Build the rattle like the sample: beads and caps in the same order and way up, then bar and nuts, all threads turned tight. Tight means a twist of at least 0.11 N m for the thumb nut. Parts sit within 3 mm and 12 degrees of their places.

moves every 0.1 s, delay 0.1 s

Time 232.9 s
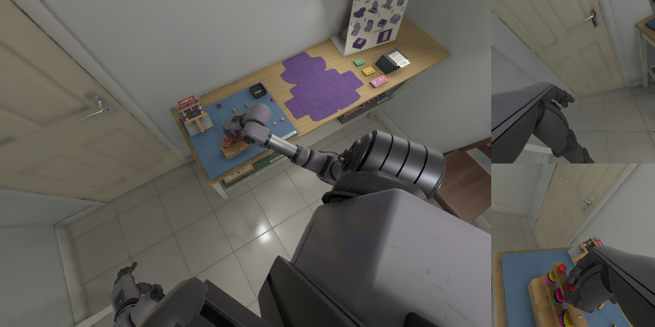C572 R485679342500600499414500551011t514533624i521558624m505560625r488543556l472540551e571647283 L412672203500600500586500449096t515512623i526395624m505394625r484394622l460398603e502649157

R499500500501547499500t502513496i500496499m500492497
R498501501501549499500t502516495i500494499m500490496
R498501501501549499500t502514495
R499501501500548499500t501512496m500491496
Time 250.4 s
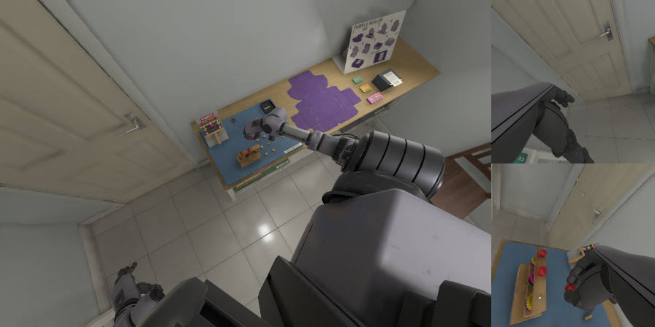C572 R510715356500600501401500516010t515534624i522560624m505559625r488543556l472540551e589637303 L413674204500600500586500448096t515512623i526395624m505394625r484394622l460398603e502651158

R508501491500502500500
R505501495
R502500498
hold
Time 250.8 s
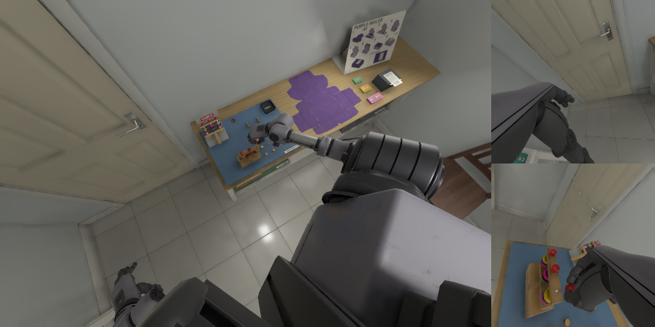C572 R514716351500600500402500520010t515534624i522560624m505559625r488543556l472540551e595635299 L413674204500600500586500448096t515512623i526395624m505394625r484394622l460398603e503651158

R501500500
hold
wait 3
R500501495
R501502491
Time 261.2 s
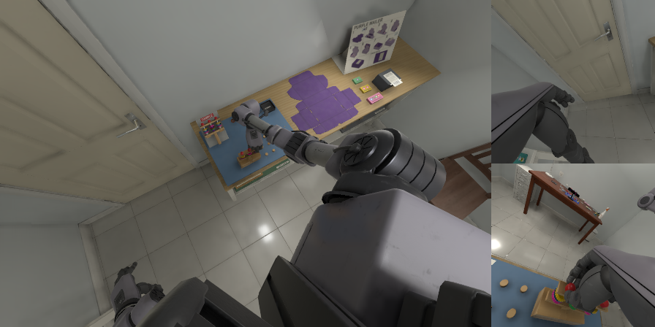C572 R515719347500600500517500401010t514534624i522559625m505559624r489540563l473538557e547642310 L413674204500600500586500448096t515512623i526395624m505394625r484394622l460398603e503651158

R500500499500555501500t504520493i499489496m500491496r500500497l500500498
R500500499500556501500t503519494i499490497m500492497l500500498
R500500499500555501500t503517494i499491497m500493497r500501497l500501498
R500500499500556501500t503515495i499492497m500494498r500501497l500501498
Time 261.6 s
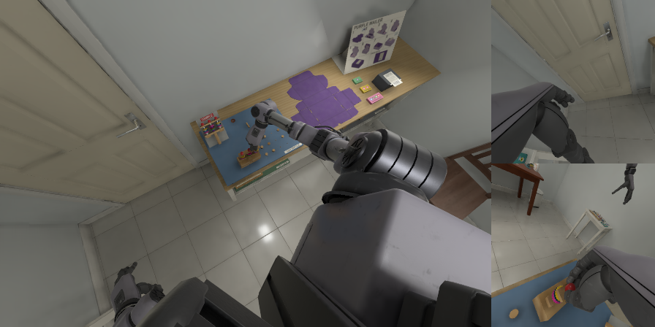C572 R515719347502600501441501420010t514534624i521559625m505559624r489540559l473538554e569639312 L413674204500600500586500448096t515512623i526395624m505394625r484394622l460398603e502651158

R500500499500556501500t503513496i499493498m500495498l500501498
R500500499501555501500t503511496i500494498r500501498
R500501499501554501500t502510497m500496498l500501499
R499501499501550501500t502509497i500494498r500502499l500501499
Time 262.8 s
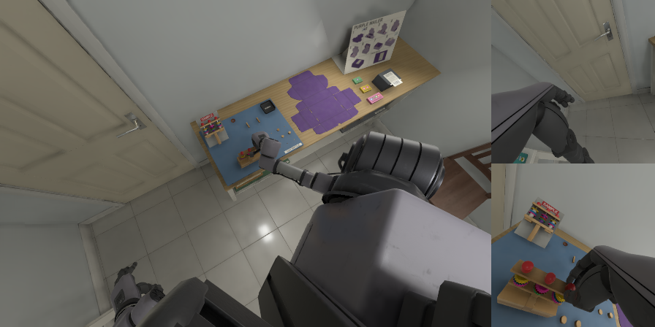C572 R515719347499600499479501598010t515534624i522559626m505559625r488543555l472540551e582648273 L413674204500600500586500448096t515512623i526395624m505394625r484394622l460398603e503651158

R499500501501555499500t502509497
R500500501501556498500i500495498m500497499
R500500501500556498500t501508498i500496499m500498499
R500500500500556499500
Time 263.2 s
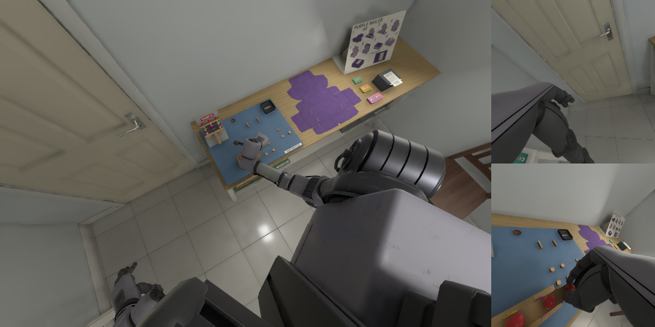C572 R515720347499600500557501582011t515533624i521559625m505559625r488543555l472540551e563652272 L413674204500600500586500448096t515512623i526395624m505394625r484394622l460398603e503651158

R500500500500556499500t502510497i500495498m500497498
R500500500499556498500
R500499500499555498500
R501499500499547499500t502511497i499494498m500496499
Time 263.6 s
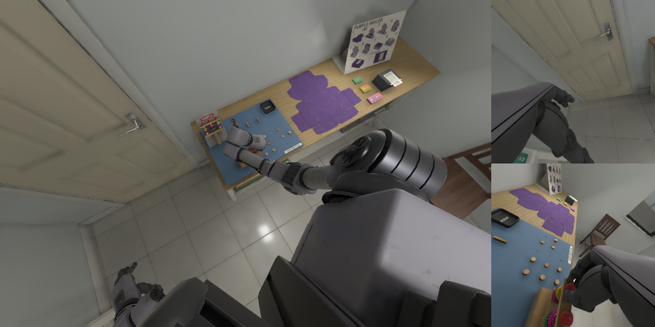C572 R515720347499600501599501513011t515534624i522560625m505560624r488543555l472540551e545651284 L413674204500600500586500448096t515512623i526395624m505394625r484394622l460398603e503651158

R501499500499539499500t502514496i499492498m500494498
R501499500499528499500t502515495i499491497
R500499500499519499500
R500499500499509500500t502513496i499492498
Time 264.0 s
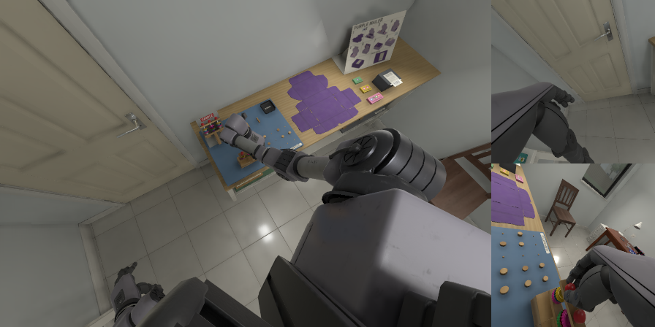C572 R515720347500600500592500460010t515534624i521559625m505559624r488543555l472540551e538646297 L413674204500600500586500448096t515512623i526395624m505394625r484394622l460398603e503651158

Rt502512496i499493498m500495498
R501500499500500500500t502511497i499494498
R500500500t502510497m500496499
Rt501507498i500496499m500497499
Rt500502500i500499500m500499500
R500500500500498500500t500500499i500501500m500500499
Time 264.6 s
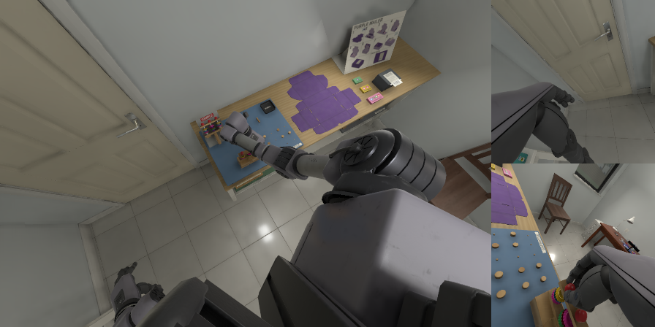C572 R515719347500600500591500458011t515534624i522559625m505559625r488543555l472540551e538646297 L413674204500600500586500448096t515512623i526395624m505394625r484394622l460398603e503651158

R500500500500493500500t500499500m500501500
R500500500500487500500i500501500m500501500
R500500499500476500500t500499500i500501500m500502500
R500500500500465500500t500497500i500504500m500504500
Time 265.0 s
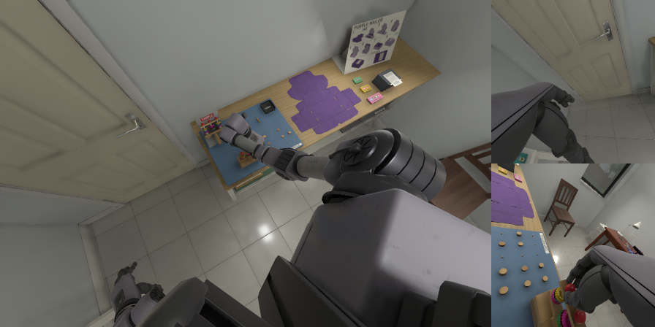C572 R515719347500600500596500471014t515531624i522561626m505561625r488543555l472540551e539647294 L413674204500600500586500448096t515512623i526395624m505394625r484394622l460398603e503651158

R499500499500454500500t500495500i501506500m500505500r500498503l500499503
R499500500501448500500t500496500r500499505l501498505
R500500499501445500500t500498500r500499505l501498506
R500500499500443500500r500499506l500499505
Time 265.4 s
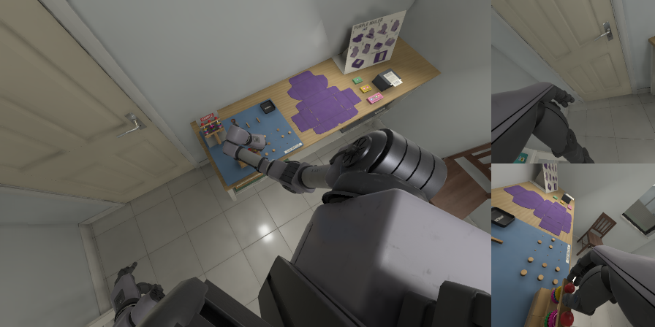C572 R514719347500600500596500529023t515527624i522566626m505565625r488542558l473539553e545651283 L413674204500600500586500448096t515512623i526395624m505394625r484394622l460398603e503651158

R500500499500444500500r500499505l500499504
R500499500501443501500r500499504
R500499500501443501500r500499503
R500499500500444501500
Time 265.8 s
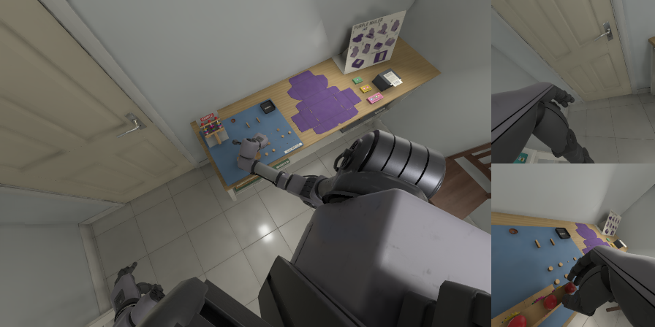C572 R514719347501600499542500591024t515527624i522567626m505566625r489541564l473537559e563652272 L413674204500600500586500448096t515512623i526395624m505394625r484394622l460398603e503651158

R500499499500443501500
R501499499500444502500
R501499500500445502500
R501499501500447501500
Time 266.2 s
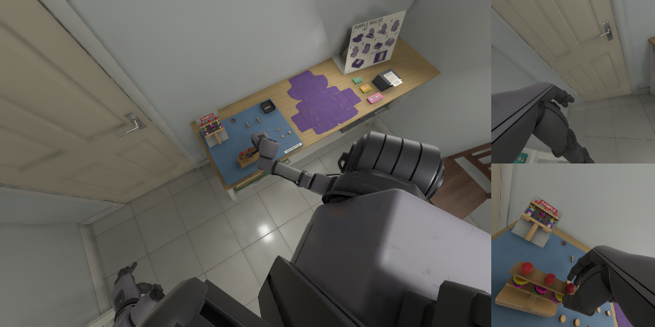C572 R515719346501600500453501588025t515527624i522567626m505566625r489540566l473537559e587646276 L413674204500600500586500448096t515512623i526395624m505394625r484394622l460398603e502651158

R500499500500450501500
R500499500499453501500
R501499501499453501500
R500499501499451501500
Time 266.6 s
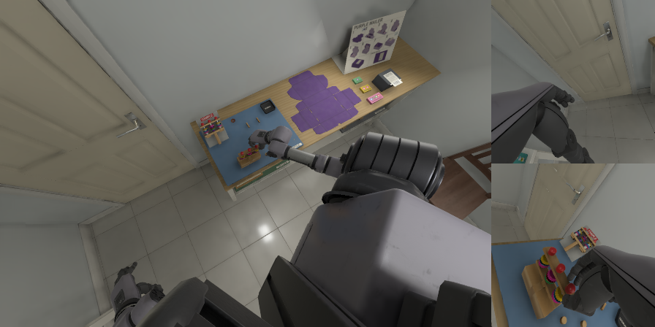C572 R515719346501600500409501542025t515527624i522567626m505566625r489540566l473537559e594640288 L413674204500600500586500448096t515512623i526395624m505394625r484394622l460398603e503651158

R500499501499450500500
R499499501499447500500
R499499501498446501500
R499498501498443501500
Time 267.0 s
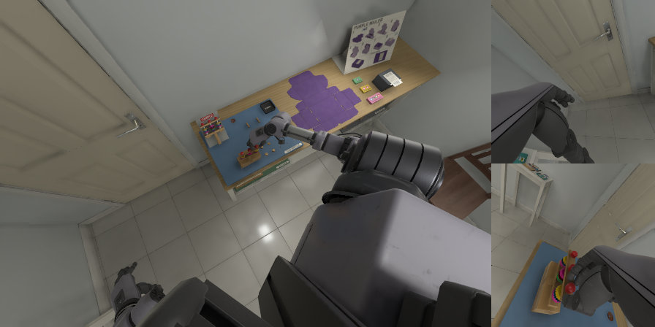C572 R515720347501600502405502470025t515527624i522567626m505566625r489540566l473537559e589636305 L413674204500600500586500448096t515512623i526395624m505394625r484394622l460398603e503651158

R499499500498443500500
R500500499499443499500m500502501
R499500500499443499500
R500499501499444499500
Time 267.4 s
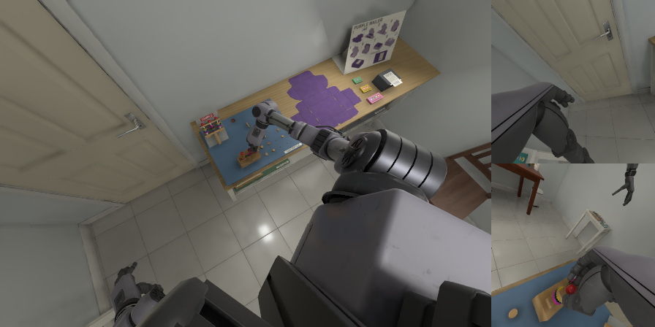C572 R515720347499600501459501409025t515527624i522567626m505566625r489540566l473537559e567639312 L413674204500600500586500448096t515512623i526395624m505394625r484394622l460398603e503651158

R499499500499445499500
R498499500500453498500
R499499500500461498500
R499499500500472499500
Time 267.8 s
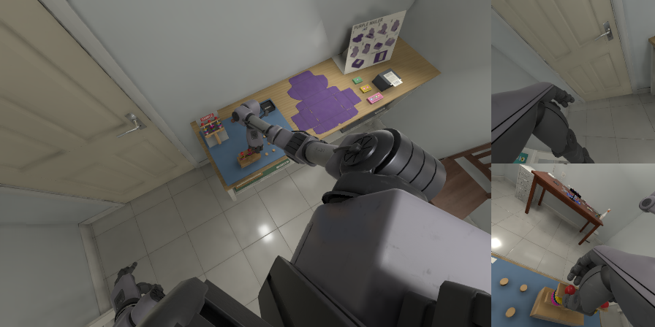C572 R515720347499600500534500406025t515527624i522567626m505567626r489540566l473537559e546642309 L413674204500600500586500448096t515512623i526395624m505394625r484394622l460398603e503651158

R500499500500482499500
R500500500500491499500
hold
hold
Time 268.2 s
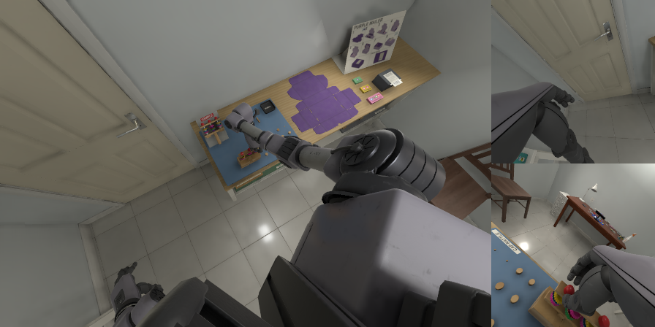C572 R515719347500600499560500420025t515527624i522567626m505567626r489540566l473537559e540643306 L413674204500600500586500448096t515512623i526395624m505394625r484394622l460398603e503651158

Rt500501500i500498500m500499500
Rt500505500i499494500m500495500
Ri499494500m500494500
R500500500501502500500t500505500i499494500m500494500
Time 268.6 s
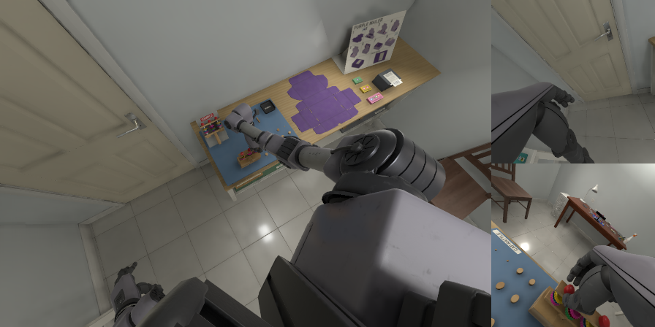C572 R515719347500600500560500420019t515529624i522563626m505564626r489540566l473537559e540643306 L413674204500600500586500448096t515512623i526395624m505394625r484394622l460398603e503651158

R500500500500509500500i500498500m500498500
R501500500500517500500t501507498i500495498m500496498r500500499
R501500500500527500500t502514495i499492497m500494497r500500497l500500498
R501500499500536500500t502510497i500494498m500496498
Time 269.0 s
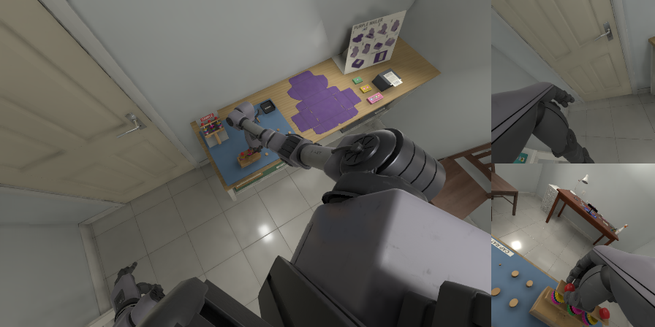C572 R515719347500600500545500411012t515533624i522560625m505560625r489540566l473537559e542642307 L413674204500600500586500448096t515512623i526395624m505394625r484394622l460398603e503651158

R501500500500545500500t502510497m500496498r500500497l500500497
R501500500500552501500t502513496i499493498m500495498r500500497
R501500500500556501500t502515495i499492497l500500498
R500499499500555501500t502516495i499491497m500494498r500500497l500500498
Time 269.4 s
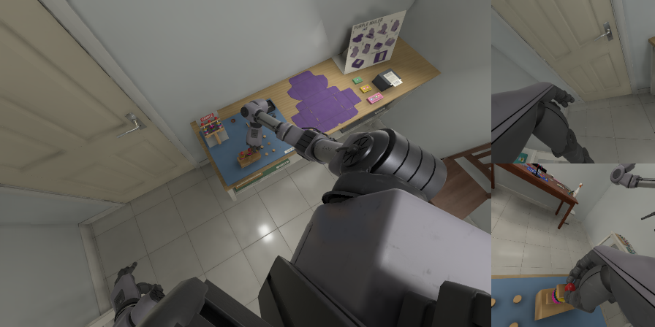C572 R515720347501600501477501403011t514534624i522559625m505559625r489540562l473537556e557641312 L413674204500600500586500448096t515512623i526395624m505394625r484394622l460398603e503651158

R500499499500555501500m500494497r500500497l500500498
R500500499500557501500l500501498
R500500499500557502500t503514495i499492497r500501497l500501498
R500500499500556502500t503513496m500495498l500501498
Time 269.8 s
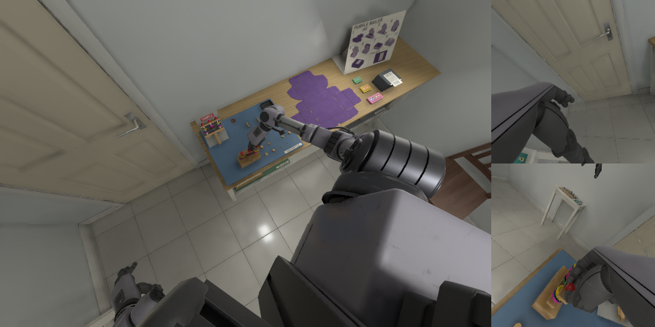C572 R515720347502600500409501459010t514534624i522559625m505559624r489540558l473538553e586636308 L413674204500600500586500448096t515512623i526395624m505394625r484394622l460398603e502651158

R500500499501553501500l500501498
R499500500501549501500r500501499
R499499500501548501500r500502499l500501499
R499499500501546500500
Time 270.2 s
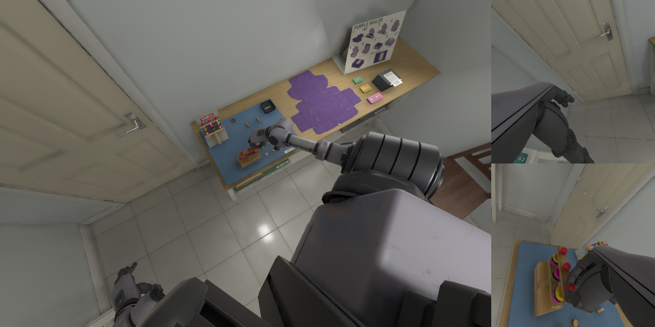C572 R515720347501600499403501525010t514534624i522559625m505559625r488542556l473539551e594637297 L413674204500600500586500448096t515512623i526395624m505394625r484394622l460398603e503651158

R498500499502547500500
R499500500502549500500
R499500500502550500500
R499500501501553499500
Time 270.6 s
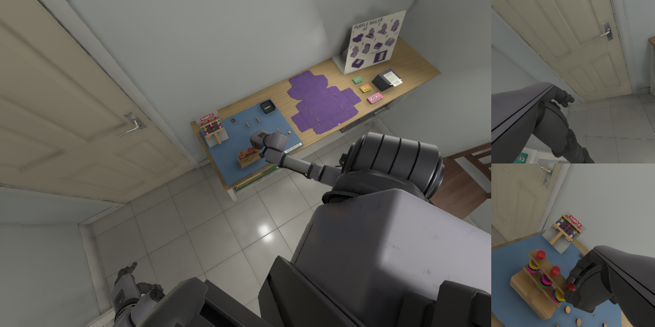C572 R515720347500600499442501582010t514534624i522559625m505559625r488543556l472539551e589644279 L413674204500600500586500448096t515512623i526395624m505394625r484394622l460398603e503651158

R499499501501555499500
R499499501501557499500
R499500501501556499500
R499499501501557499500
